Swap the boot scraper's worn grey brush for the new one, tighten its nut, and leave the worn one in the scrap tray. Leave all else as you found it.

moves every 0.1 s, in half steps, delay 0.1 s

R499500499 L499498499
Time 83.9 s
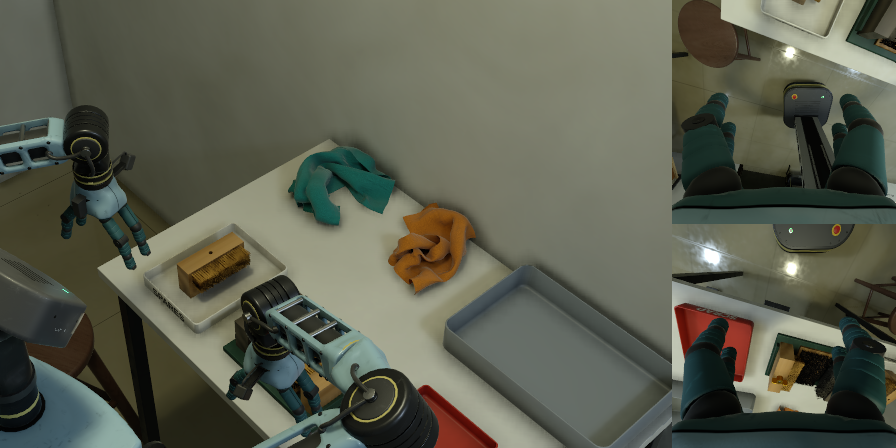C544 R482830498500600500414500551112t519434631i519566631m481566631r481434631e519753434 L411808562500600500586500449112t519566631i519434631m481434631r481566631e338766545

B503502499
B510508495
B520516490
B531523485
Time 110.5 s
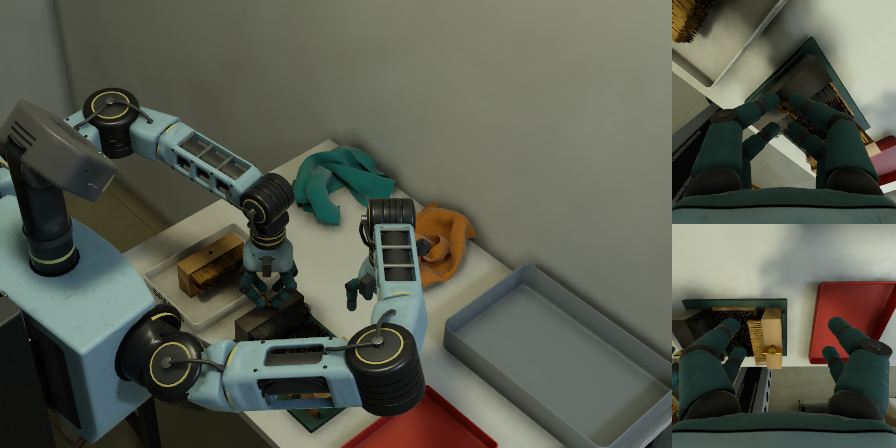C544 R525830542500600500567500426091t519446631i519554631m481554631r481446631e519769465 L477843566499600500599501488009t519512631i519488631m481488631r481512631e411781604

L497498500499652499500
L497500500499652499500
L497500500501652499500
L499500499501652499500
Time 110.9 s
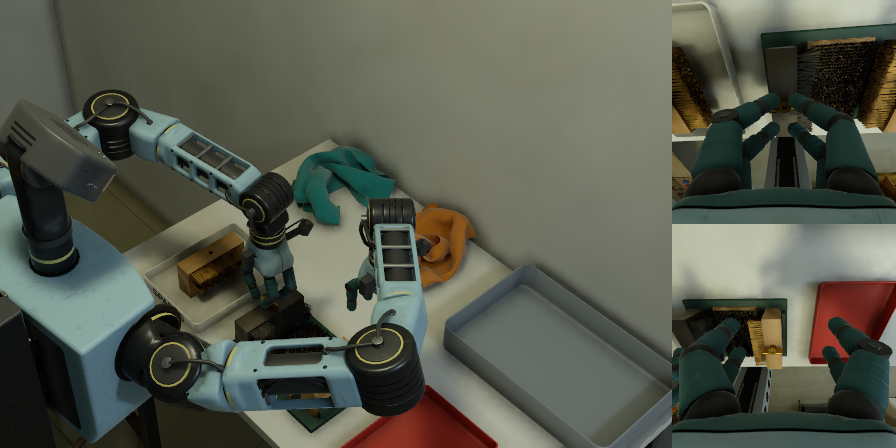C544 R525830542500600500567500426091t519446631i519554631m481554631r481446631e519769465 L477843566500600500552500415009t519512631i519488631m481487631r481512631e411782604

L497498497500652500500
L497502500500646500500
L497516500500618500500
L497532500500574500500
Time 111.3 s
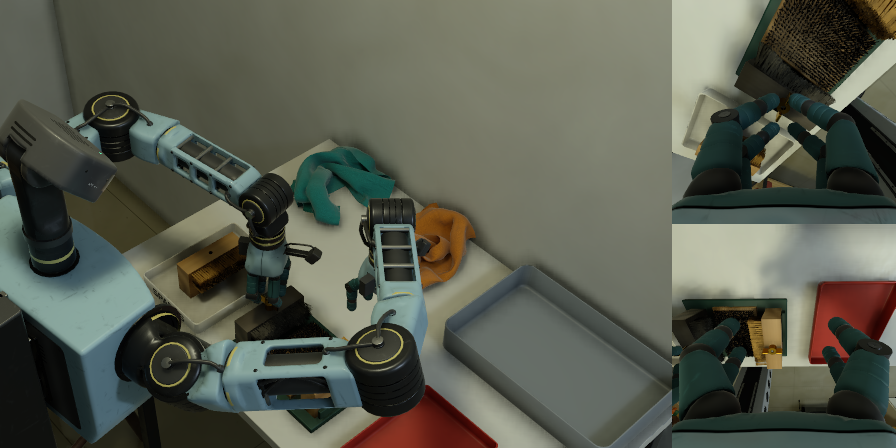C544 R525830542500600500567500426091t519446631i519554631m481554631r481446631e519769465 L477844566500600500468500405009t519512631i519488631m481487631r481512631e411783604

L497530500500496500500
L497518500499424499500
L497506500500374500500
L497500500500354500500
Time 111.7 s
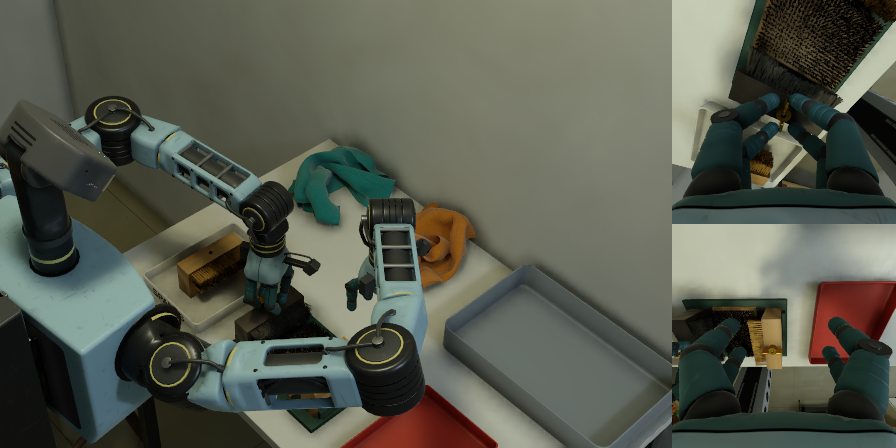C544 R525830542500600500567500426091t519446631i519554631m481554631r481446631e519769465 L477848566500600500474500403009t519513631i519488631m481486631r481512631e411785604

L497500500500350500500m500502499
L497498500501348499500
L497498500501348499500e503492497
L497498500500348500500
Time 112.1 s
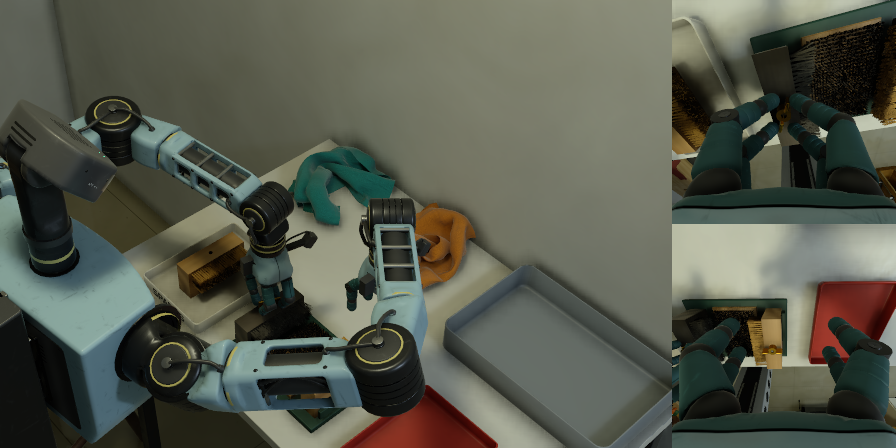C544 R525830542500600500567500426091t519446631i519554631m481554631r481446631e519769465 L477848566500600500558500419009t519513631i519488631m481487631r481512631e411785604

L497498500500348500500t500499500
L496500499500348500500
L496500499500348500500m500502500
L497500500500348500500
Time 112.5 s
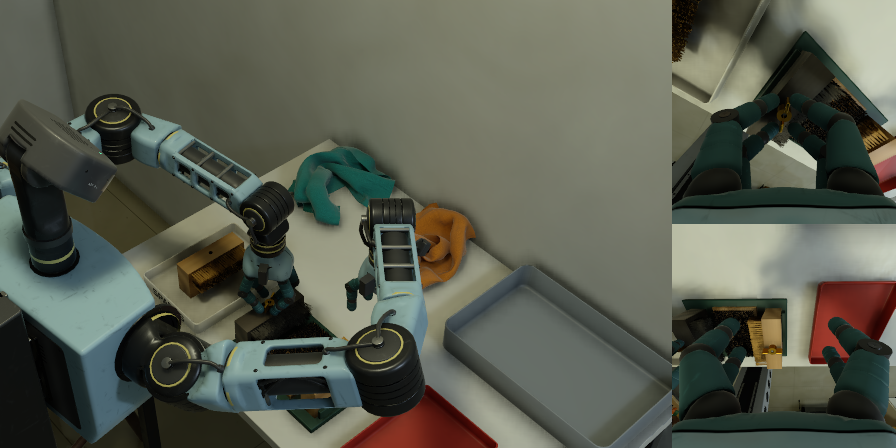C544 R525830542500600500567500426091t519446631i519554631m481554631r481446631e519769465 L477848566500600501600500495010t519513631i519488631m481487631r481512631e411784604

L497498500500348500500t500498500m500502500
L497496500500352500500
L497480500500382500500
L497466500500426500500
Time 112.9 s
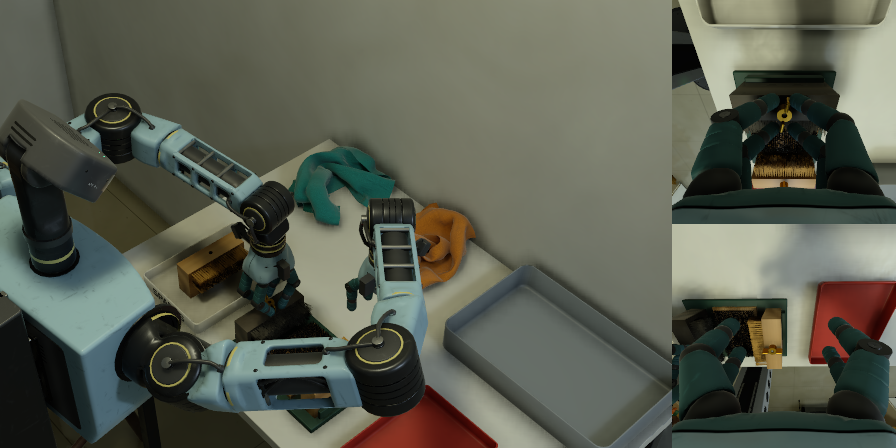C544 R525830542500600500567500426091t519446631i519554631m481554631r481446631e519769465 L477848566499600500568500573009t519513632i519488631m481487631r481512631e411784604

L497468500500504500500t500498499m500502499
L496480499500576500500
L497492500500626500500t500500499m500500499
L497498500500646500500t500501500m500499500
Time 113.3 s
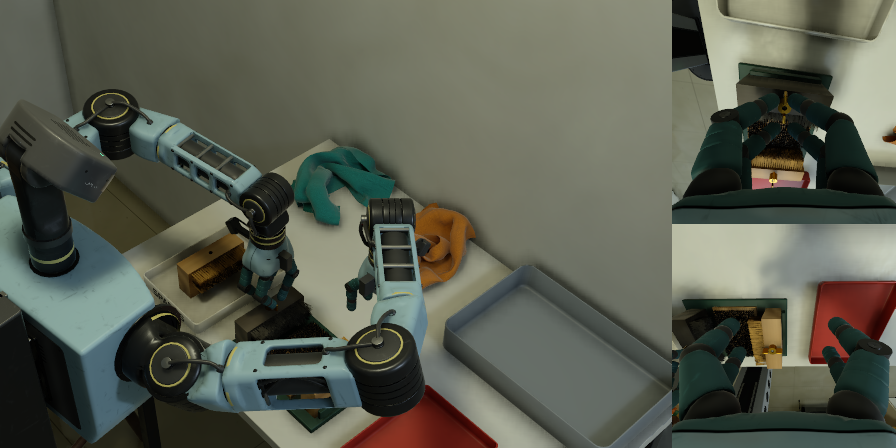C544 R525830542500600500567500426091t519446631i519554631m481554631r481446631e519769465 L477843566499600500572500569008t519511631i519488631m481489631r481512631e411782604

L499500499500650500500
L499500499500652500500
L497498500500652500500
L497498500499652499500
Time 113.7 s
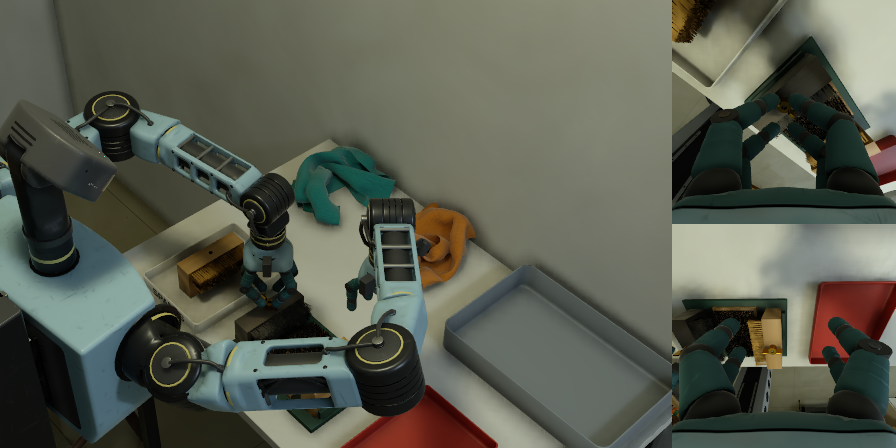C544 R525830542500600500567500426091t519446631i519554631m481554631r481446631e519769465 L477843566499600500599501488009t519512631i519488631m481488631r481512631e411783604

L497498500499652499500
L497500500500652500500
L497500500501652499500
L497500500500652500500
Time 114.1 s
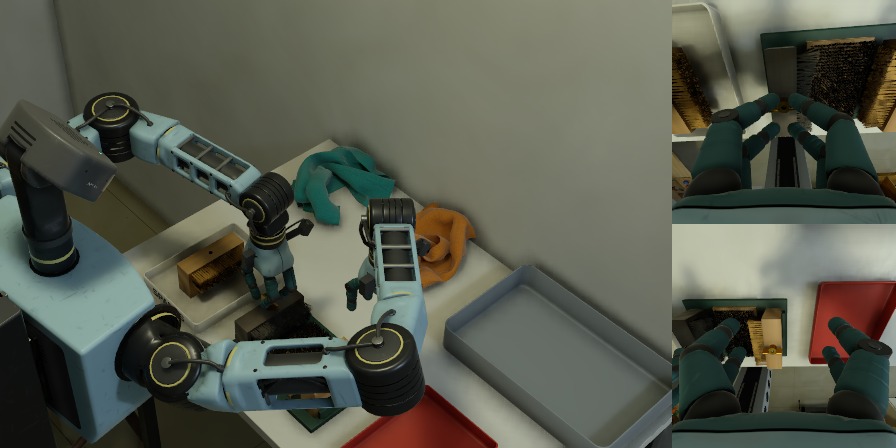C544 R525830542500600500567500426091t519446631i519554631m481554631r481446631e519769465 L477843566500600500552500415009t519512631i519488631m481488631r481512631e411783604

L497498500500652500500
L497502500500646500500
L496516499499618499500
L496532499499574499500
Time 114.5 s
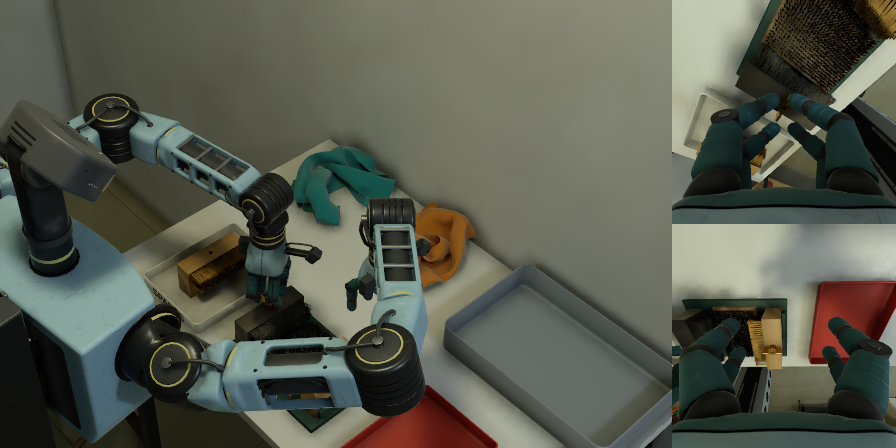C544 R525830542500600500567500426091t519446631i519554631m481554631r481446631e519769465 L477843566500600500468500405009t519512631i519488631m481488631r481512631e411784604

L497530500500496500500
L497520500500422500500
L499506499500374500500
L497500500500354500500
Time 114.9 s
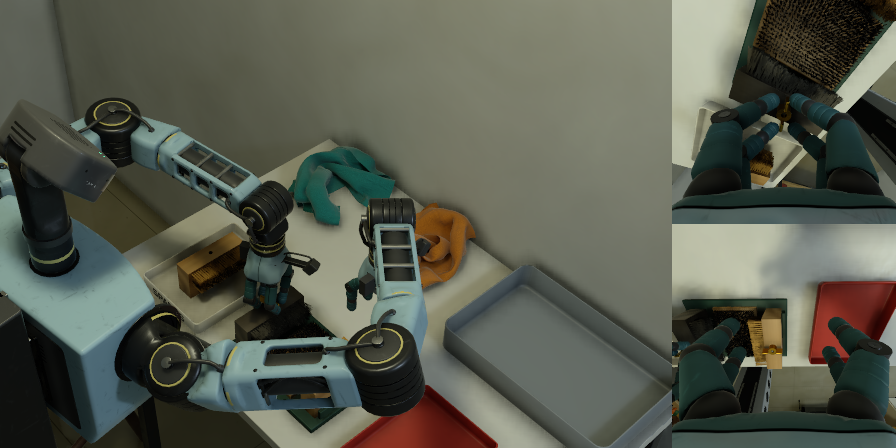C544 R525830542500600500567500426091t519446631i519554631m481554631r481446631e519769465 L477848566500600500474500403009t519513631i519488631m481487631r481512631e411786604

L497498500500350500500m500501500
L497498500500348500500
L497500500500348500500e503494500
L497500500500348500500
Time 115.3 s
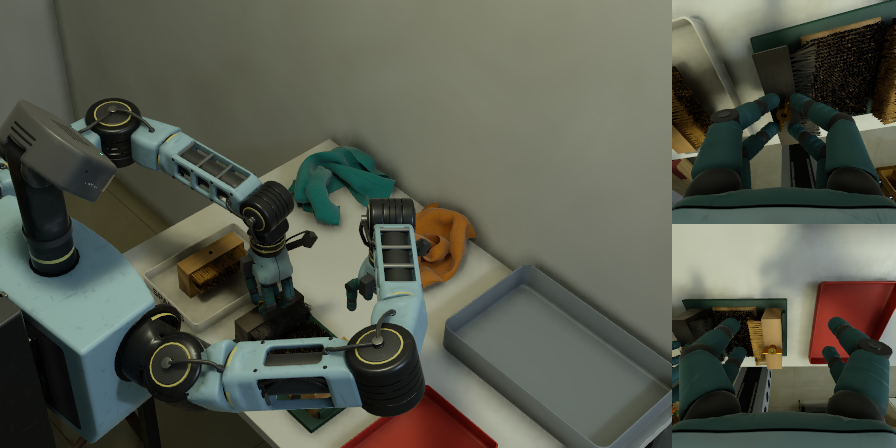C544 R525830542500600500567500426091t519446631i519554631m481554631r481446631e519769465 L477848566500600500558500419010t519513631i519488631m481486631r481512631e411786604

L497500500501348499500m500502500
L497500500501348499500
L497498500500348500500
L497498500500348500500
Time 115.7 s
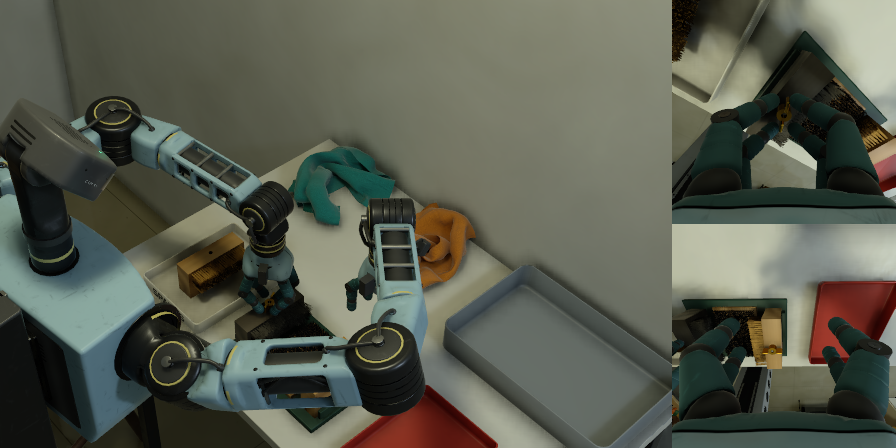C544 R525830542500600500567500426091t519446631i519554631m481554631r481446631e519768466 L477848566500600500600500495010t519513631i519488631m481487632r481512631e411785604

L497498500500346500500t500498499m500502499
L497500500500356500500
L497500500500398500500
L497500500500446500500t500498500m500502499
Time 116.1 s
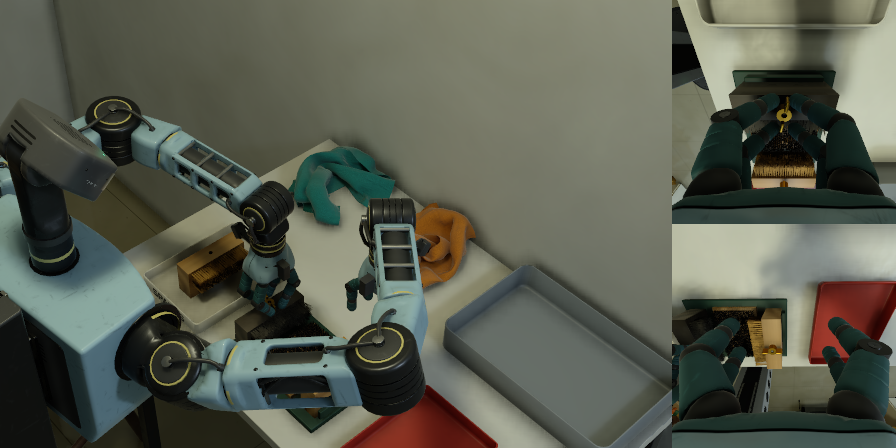C544 R525830542500600500567500426091t519446631i519554631m481554631r481446631e519768466 L477848566500600500569500573009t519513631i519488631m481487631r481512631e411785604

L497498500500480500500
hold
Lt500499500
hold
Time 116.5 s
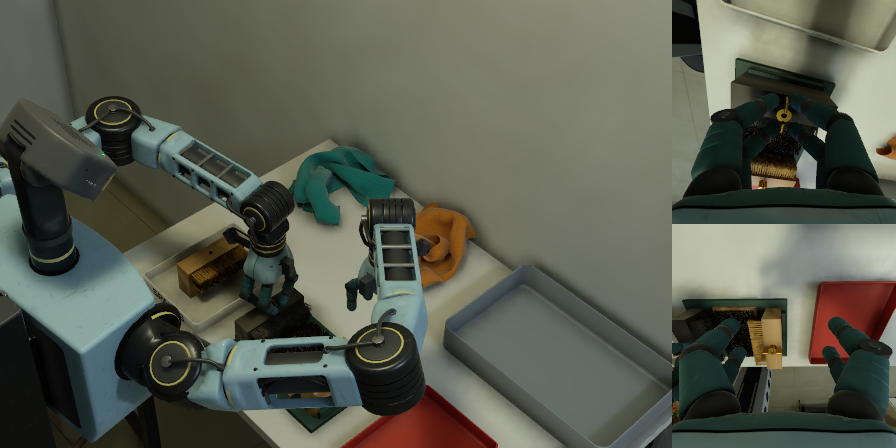C544 R525830542500600500567500426091t519446631i519554631m481554631r481446631e519768466 L477848566500600500557500582008t519512631i519488631m481488631r481512631e411785604

L496490499500492500500
L496472499500476500500
L497466500500498500500
L497474500500554500500m500501500
L497488500500608500500t500500499
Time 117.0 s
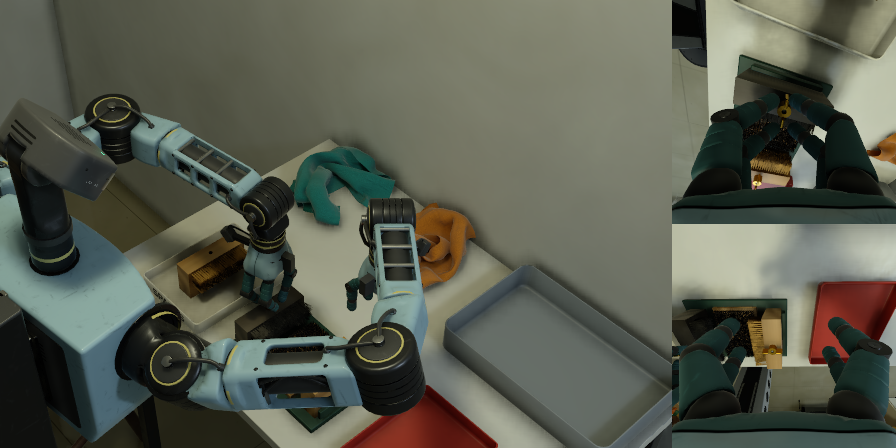C544 R525830542500600500567500426091t519446631i519554631m481554631r481446631e519768466 L477844566500600500551500586008t519512631i519488631m481488631r481512631e411784604

L497496500500638500500m500499500
L497498500500648500500t500501500
L497500500500652500500m500499500
L496500499500652500500
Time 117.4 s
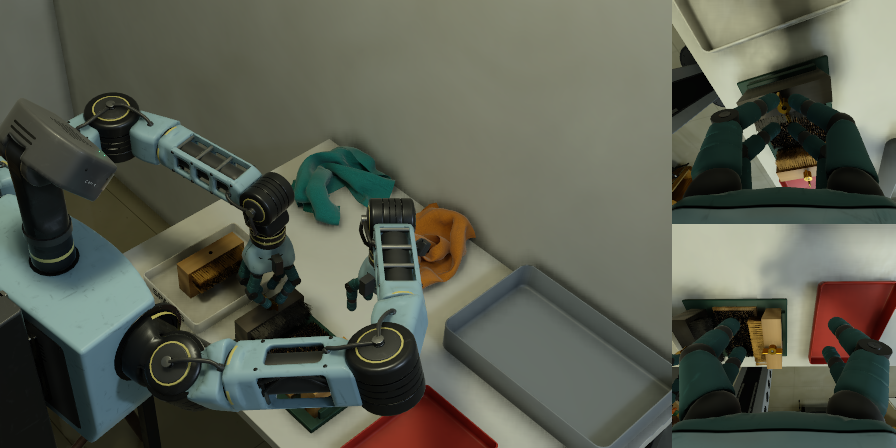C544 R525830542500600500567500426091t519446631i519554631m481554631r481446631e519768466 L477843566500600500595500532008t519512631i519488631m481488631r481512631e411784604

L497498497500652500500
L499498499500652500500
L497498500500652500500
L497500500499652499500
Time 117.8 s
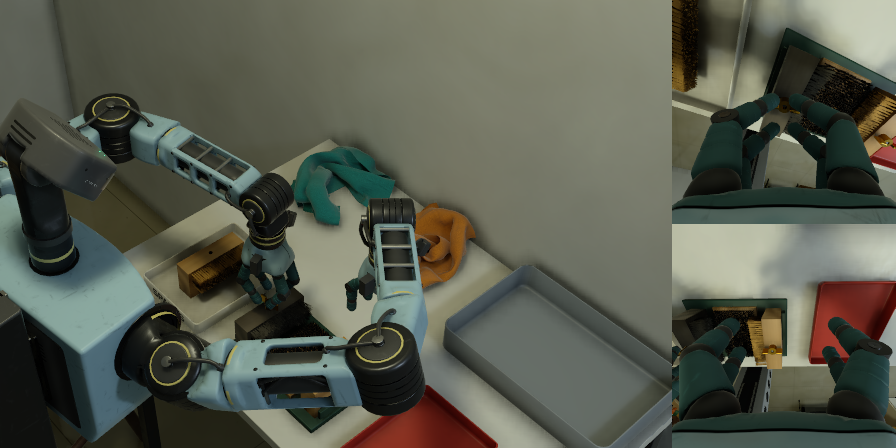C544 R525830542500600500567500426091t519446631i519554631m481554631r481446631e519768466 L477843566500600501584501446009t519513631i519488631m481488631r481512631e411784604

L497498500499652499500
L497498500500652500500
L497498500500652500500
L497510500500634500500
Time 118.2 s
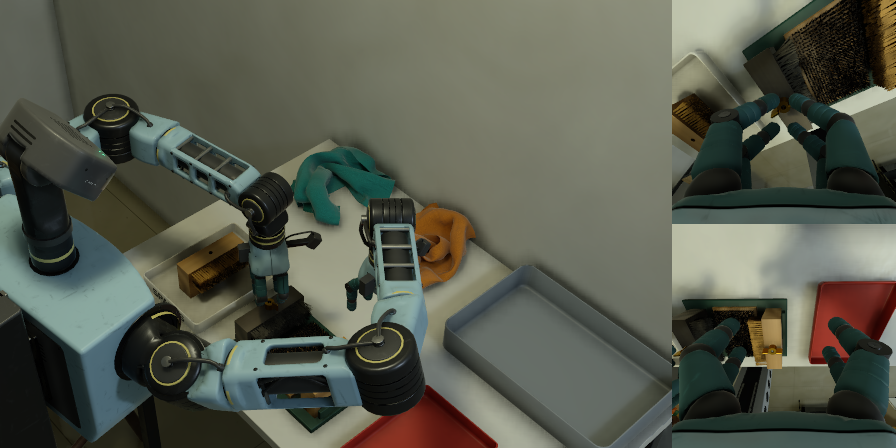C544 R525830542500600500567500426091t519446631i519554631m481554631r481446631e519768466 L477843566500600500510500401009t519513631i519488631m481488631r481512631e411784604

L497526500500600500500
L497532500500536500500
L497524500500456500500
L497512500500394500500
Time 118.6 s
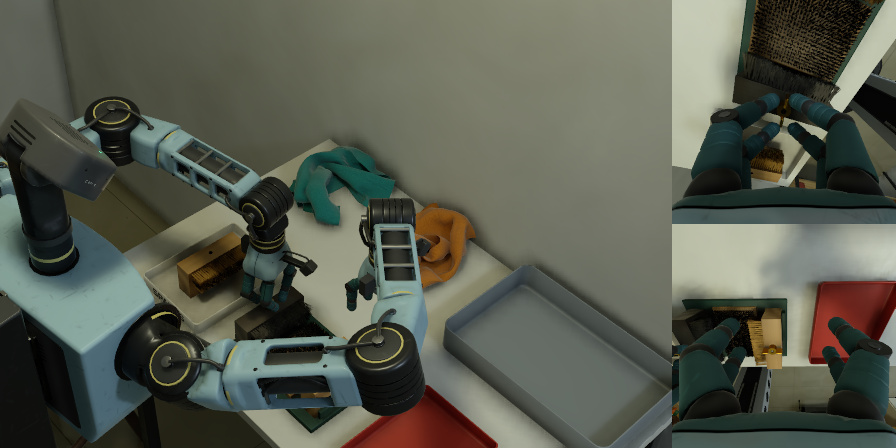C544 R525830542500600500567500426091t519446631i519554631m481554631r481446631e519768466 L477846566500600500450500413009t519513631i519488631m481487631r481512631e411786604

L497504500500362500500m500501500
L497500500501352499500
L497498500501348499500
L497498500501348499500m500502500
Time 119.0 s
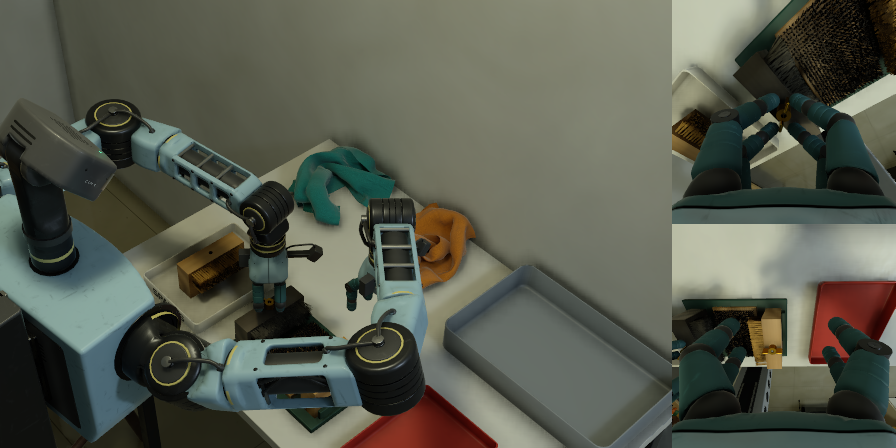C544 R525830542500600500567500426091t519446631i519554631m481554631r481446631e519768466 L477848566500600500517500401009t519513631i519488631m481486631r481512631e411787604

L497498500500348500500t500499500
L497500500500348500500
L497500500500348500500m500502499
L497500500500348500500t500498499m500503499
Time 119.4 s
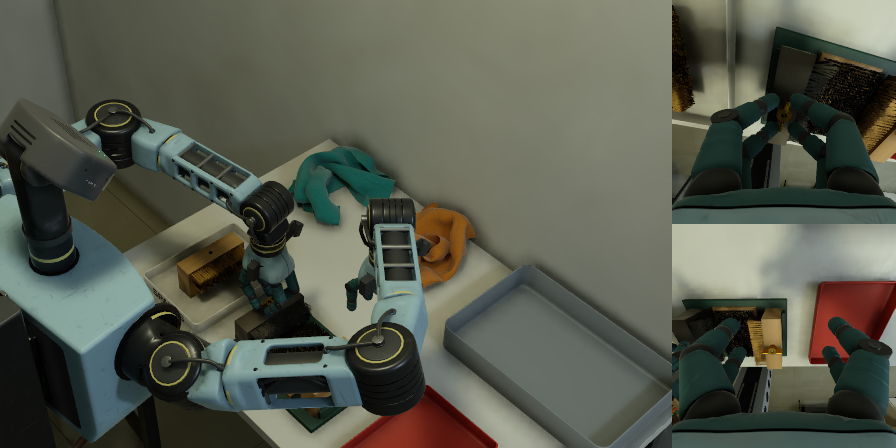C544 R525830542500600500567500426091t519446631i519554631m481554631r481446631e519768466 L477848566500600500588501452010t519514631i519488631m481487632r481512631e411787604

L497500500500348500500
L497498500500348500500
L497498500500346500500
L497488500500366500500
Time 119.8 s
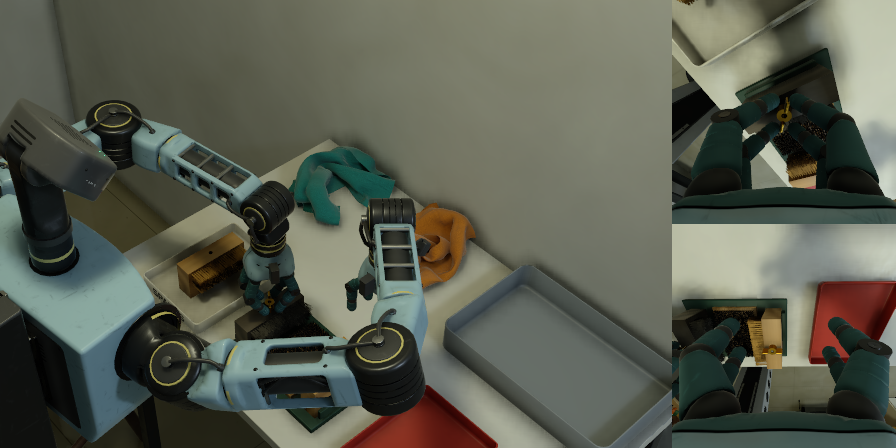C544 R525830542500600500567500426091t519446631i519554631m481554631r481446631e519768466 L477848566499600500592501538009t519513631i519488631m481488631r481512631e411787604

L497472500500398500500t500498500
L497464500500464500500
L499474499500542500500
L496488499500606500500t500499500m500501500
